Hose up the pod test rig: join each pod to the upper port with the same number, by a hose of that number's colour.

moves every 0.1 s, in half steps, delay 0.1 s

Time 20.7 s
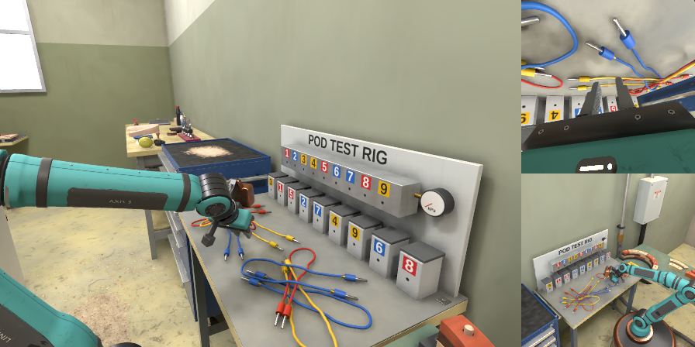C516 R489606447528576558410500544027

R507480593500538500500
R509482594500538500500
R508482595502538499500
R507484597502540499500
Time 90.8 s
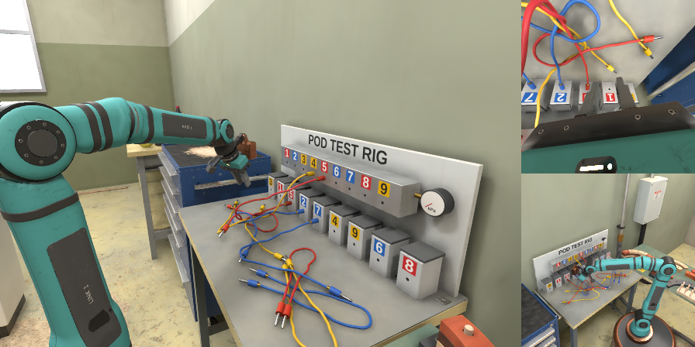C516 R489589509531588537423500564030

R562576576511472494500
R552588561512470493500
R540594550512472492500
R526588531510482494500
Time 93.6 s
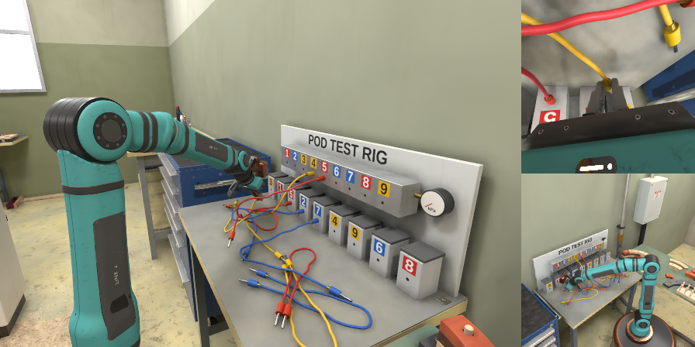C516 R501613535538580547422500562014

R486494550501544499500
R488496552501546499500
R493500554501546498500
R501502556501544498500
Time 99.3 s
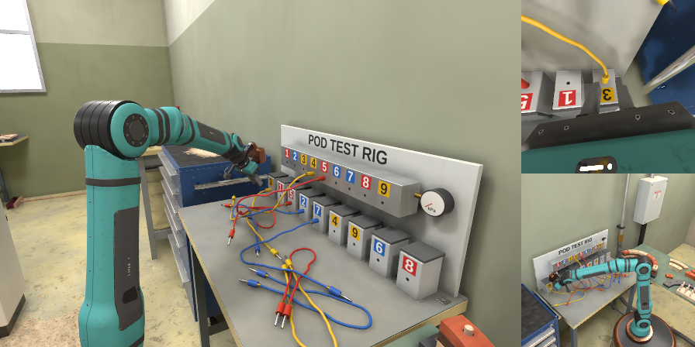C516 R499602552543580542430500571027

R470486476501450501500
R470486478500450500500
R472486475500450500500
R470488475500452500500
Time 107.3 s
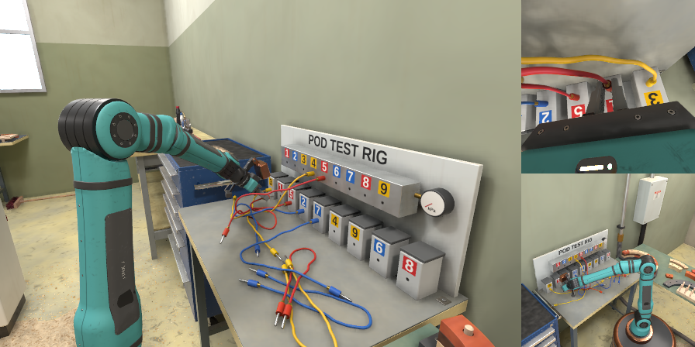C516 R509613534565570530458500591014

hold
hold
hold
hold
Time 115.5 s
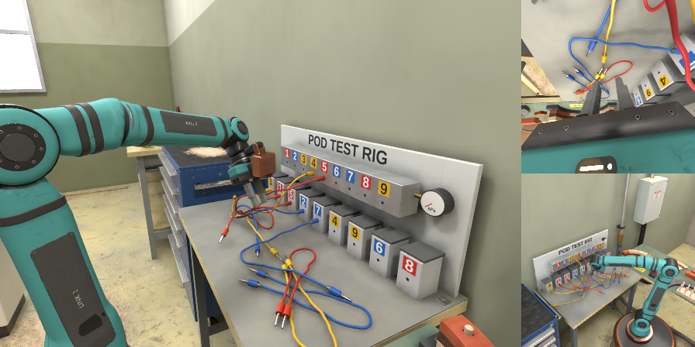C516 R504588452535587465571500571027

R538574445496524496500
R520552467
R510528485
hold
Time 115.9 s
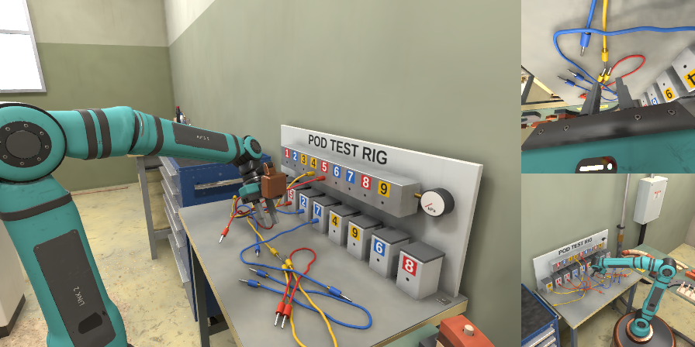C516 R510600444532585458579500561027

hold
R498498499
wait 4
R497498500
hold
hold
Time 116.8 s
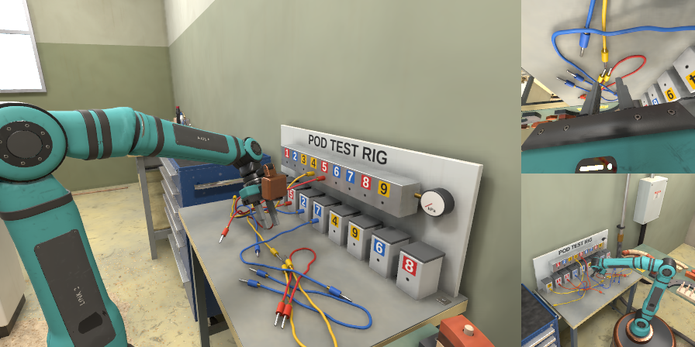C516 R510600444532585458579500561027

hold
R503530492495504496503
R509562489492508494500
R510584487489510492500
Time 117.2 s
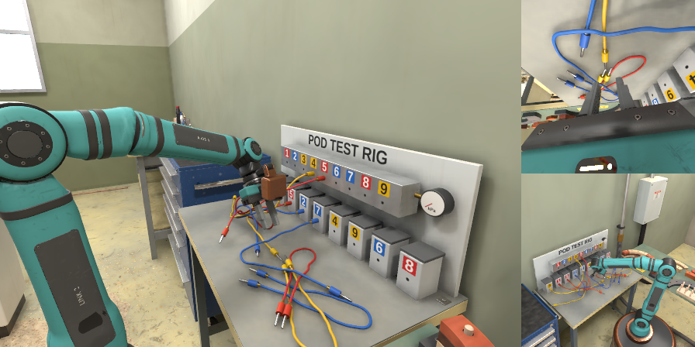C516 R510601444532585458580500561030

R507580490490510493500
R503566492493506493500
R501554496495502494500
R499540497495500497500
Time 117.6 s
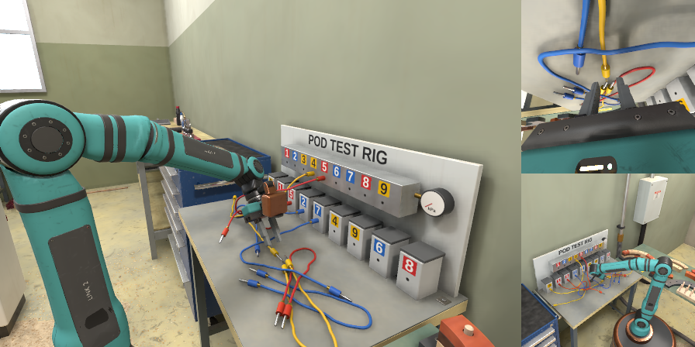C516 R512615442533581451583500556030

R499530497497500498500
R501518498
hold
R498500499
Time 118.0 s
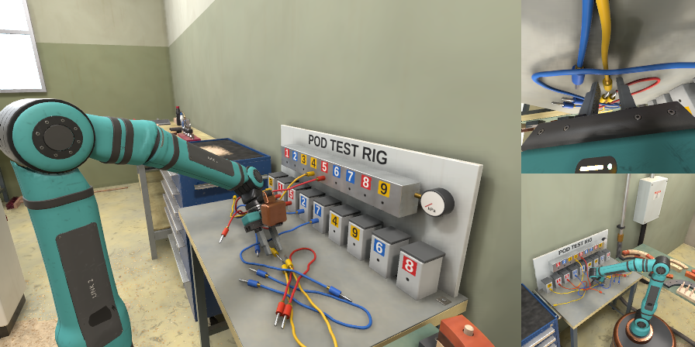C516 R512621442534579449583500556030

R498500499500500500470
hold
hold
hold
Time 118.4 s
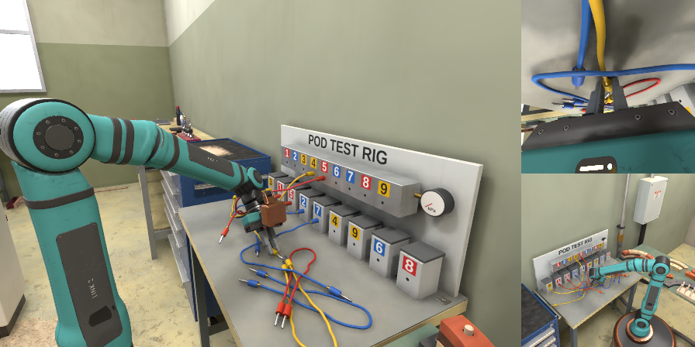C516 R512621442535579449583500556014

hold
hold
R499500497500500500500
hold
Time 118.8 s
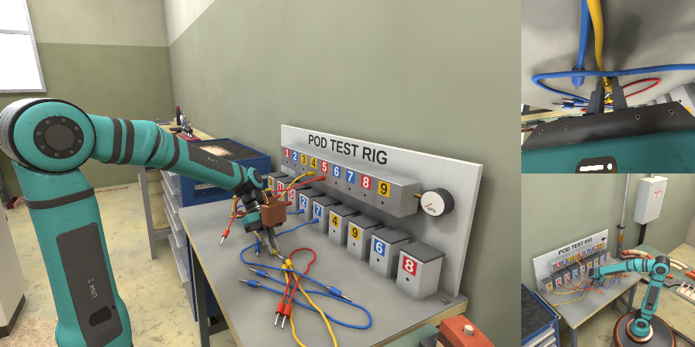C516 R512621442535579449583500556014

R499496497500498500500
R502484497500488500500
R503472495500478500500
R506462492500466500500
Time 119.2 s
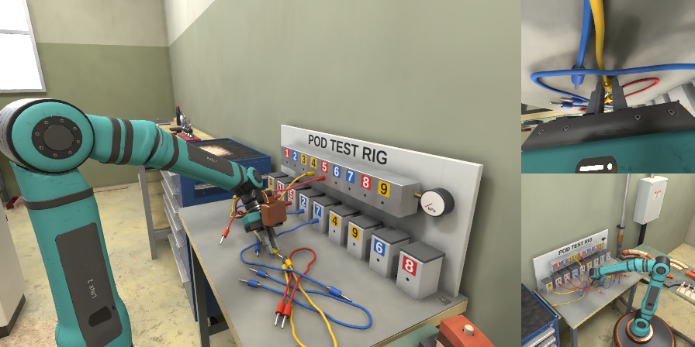C516 R512620442536579450581500559014

R508464489498458499500
R514468483500454497500
R518474481500454497500
R521476478501454499500
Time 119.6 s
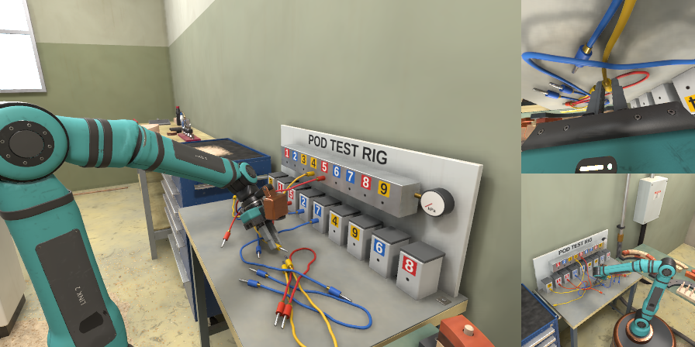C516 R514615440547578459565500576014

R523478481500452500500
R526482482499452498500
R529482487501452497500
R533486490501452497500
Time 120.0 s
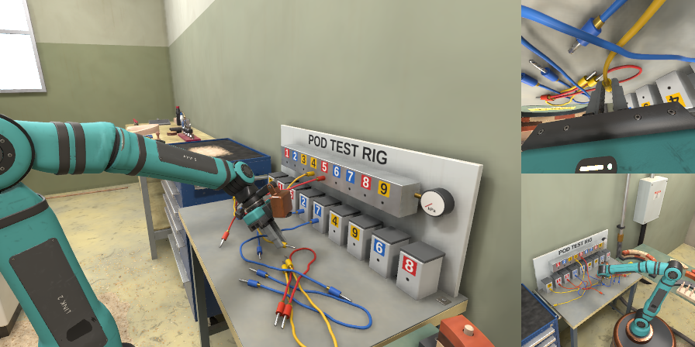C516 R518612437556578473543500591014

R534486492501452497500
R534488494499454498500
R533490499500454500500
R533492501500454500500
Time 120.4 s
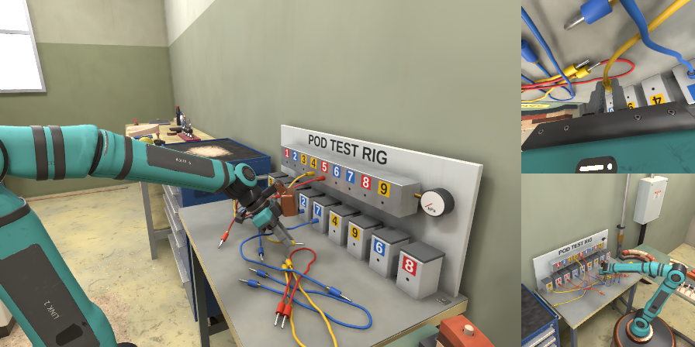C516 R524610436562578489517500599014

R535494503500452500500
R534494506502452498500
R534494508502452498500
R533496512502452498500
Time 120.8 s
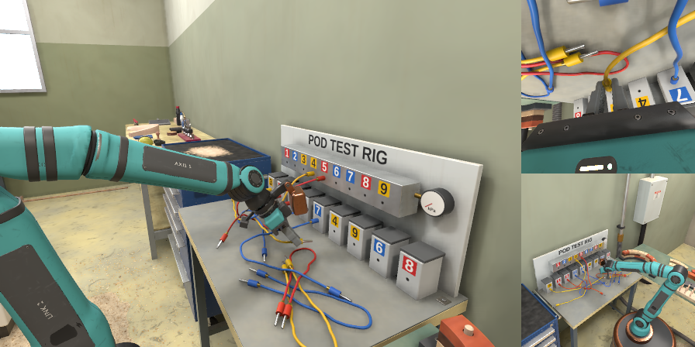C516 R529609437562578506490500599014

R534498515500454498500
R540502525500458498500
R544508535501464498500
R552516552501476498500
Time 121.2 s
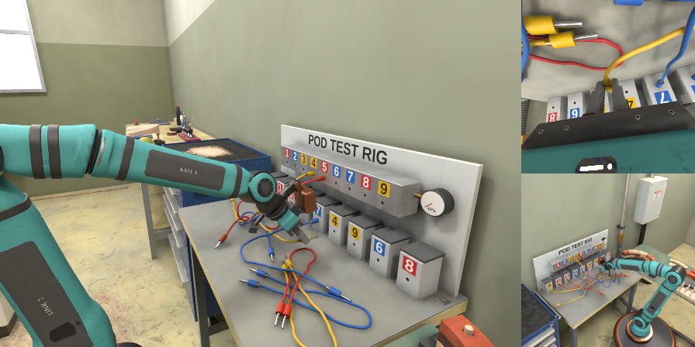C516 R535609440559578522465500594014

R554522563500486500500
R554520561
R547516551
R530508530
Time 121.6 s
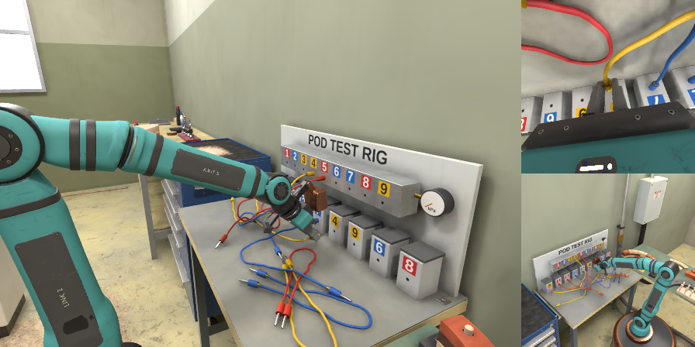C516 R544613450557578527457501590014

hold
R503500504
hold
hold
R507496503
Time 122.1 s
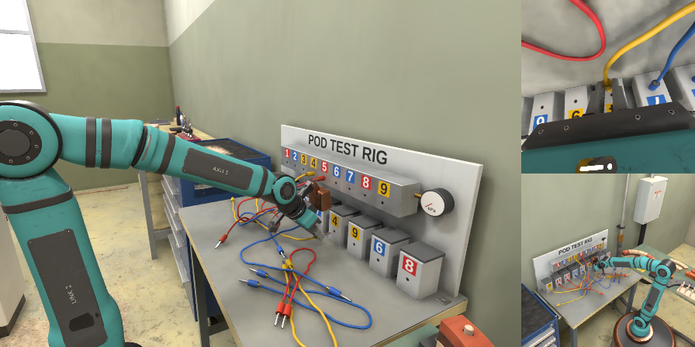C516 R547614452557578527457500590014

R514496507
R519496507
R521496508
R523496508
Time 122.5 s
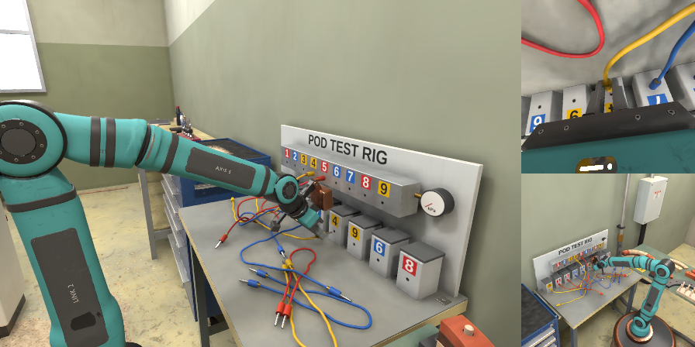C516 R549614453557578527457500590014

R525498512501498498500
R527498513
R527498513504498497500
R529498514504500497500
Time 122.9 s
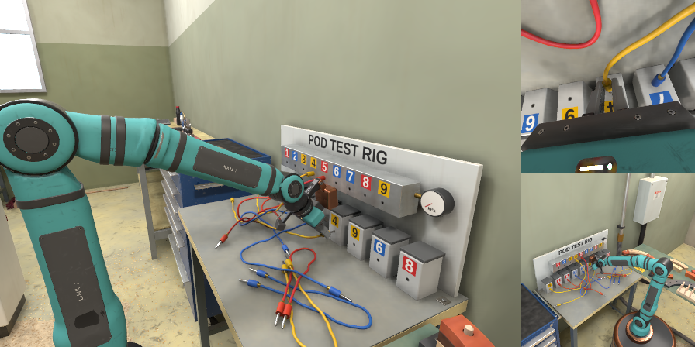C516 R553613455557577527457500590014

R534498516503500495500
R534500516
R535500519503498493500
R530500516
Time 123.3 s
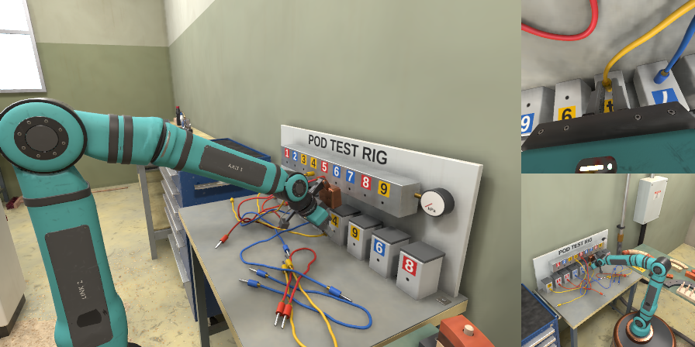C516 R556613456557578527458500591014

R521500512
R519500511
R517500510
R510500507502498496500
R501498503500498500500
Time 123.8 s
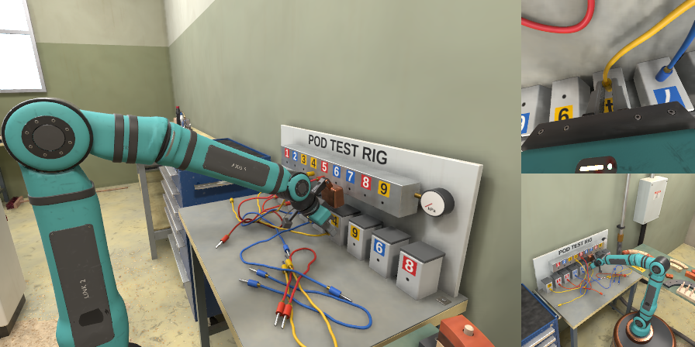C516 R558613457557577527458500591014

R496498498
R493496497499498502500
hold
hold
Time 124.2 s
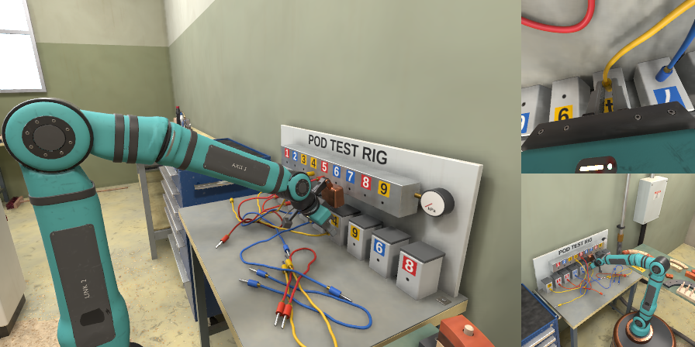C516 R558613457557578527457500590014

hold
R496496498500500500500 B500500500
hold
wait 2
R498498499
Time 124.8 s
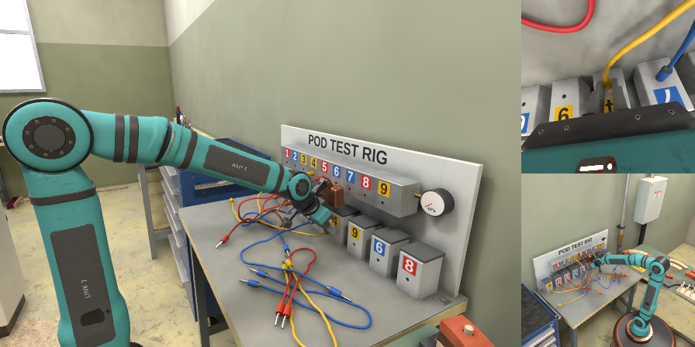C516 R558613457557578527458500591014

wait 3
R498498499500500500513
hold
hold
R491480496500498500500
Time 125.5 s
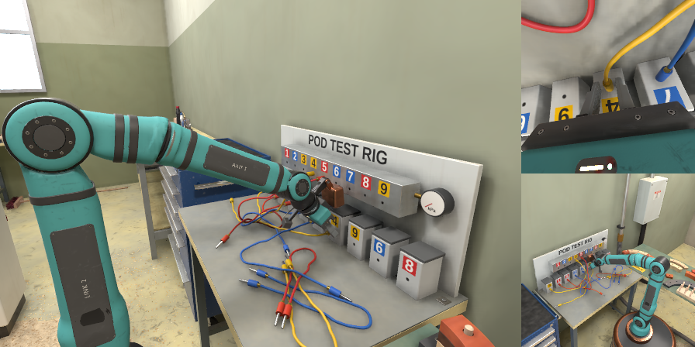C516 R558613457557578527458500591027

R477452492499498502500
R466420488499500502500
R456398486499506502500
R455396488499518502500
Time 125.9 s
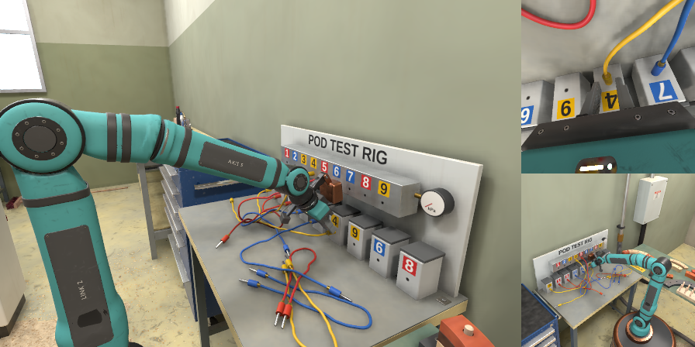C516 R555607456556578527457500590027

R457404489499532502500
R458420491498542504500
R459428491499546504500
R457438491498548506500
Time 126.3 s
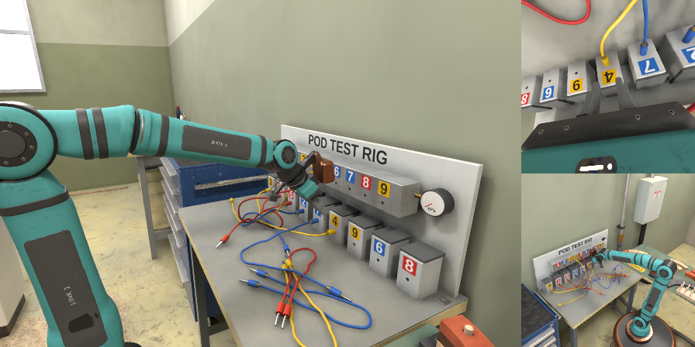C516 R548592454558579518471500596027

R456442494499548504500
R452448496499548506500
R450452497500548504500
R448458497500548506500
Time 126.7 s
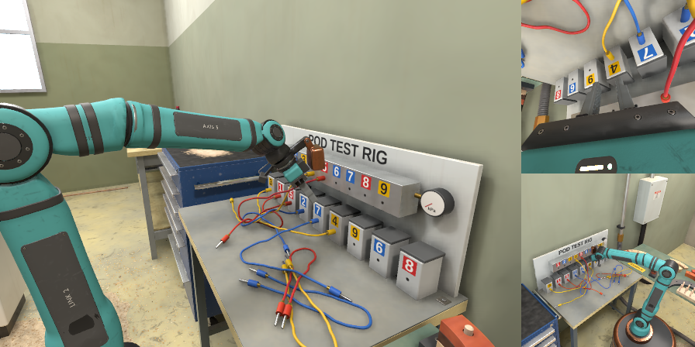C516 R542583453559581504494500600027

R446464499500550506500
R443470499501550506500
R441474501501548506500
R438478500502548506500
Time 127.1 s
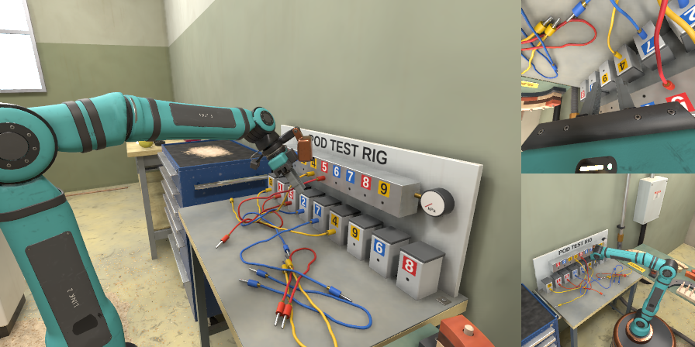C516 R532576453554583486526500597027

R436484503502548506500
R434490504502548506500
R433496505503548505500
R433502505503548505500
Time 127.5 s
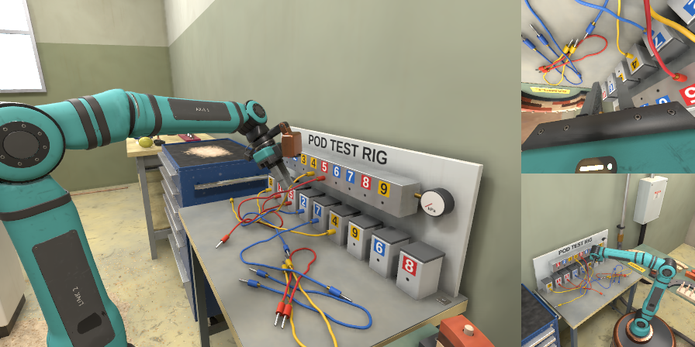C516 R523573453548584474548499588027

R431508506503548505500
R433518506504550505500
R432524506503548506500
R432534505503548506500
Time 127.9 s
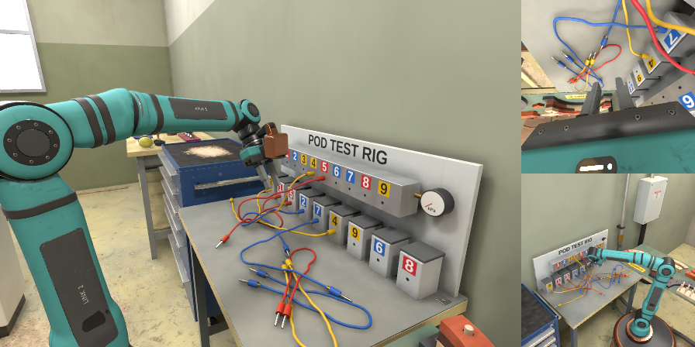C516 R511574455536586463573499568027

R435542507503548505500
R439554506507548505500
R449566507507548504500
R462558503504538505500
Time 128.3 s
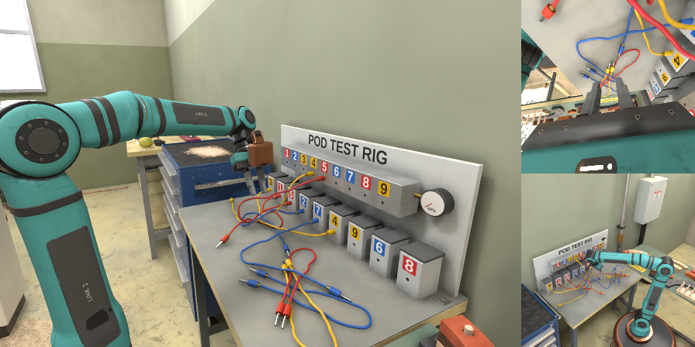C516 R500580456523587457589499545027

R480536502
hold
R496502499
hold
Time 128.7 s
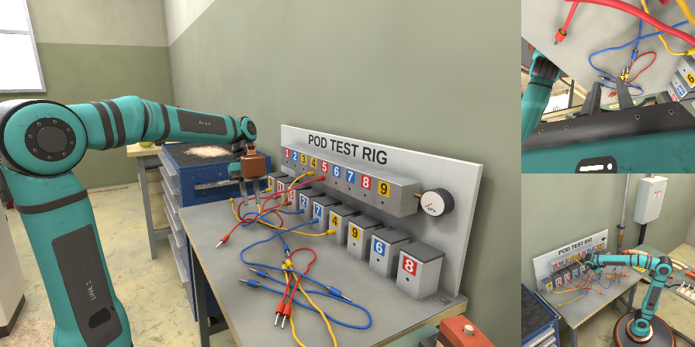C516 R496588457514588455595500530027

R498498499500500500500
hold
R502502494500500500503
R517524474498494499500
R534548452496488499500
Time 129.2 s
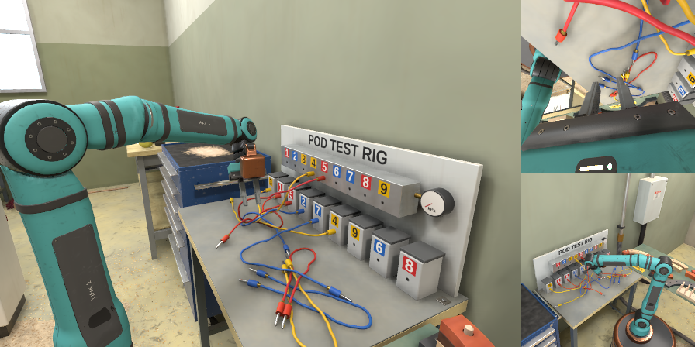C516 R496588456514588455595500530030

R550572434493480496500
R560584430489474494500
R565594439488466493500
R569594455486464492500
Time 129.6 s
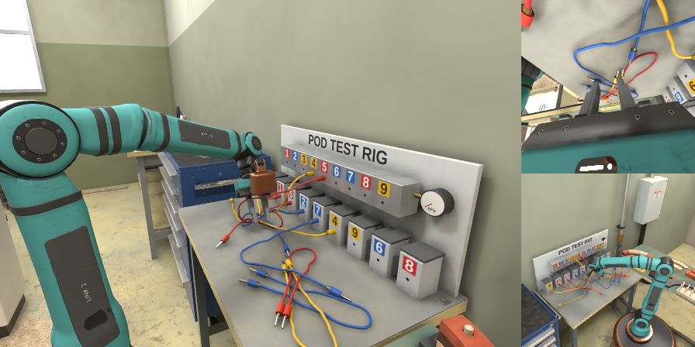C516 R504600446521586453591500540030

R568580479486472491500
R564562500487482491500
R555538514491492492500
R545522519493498493500
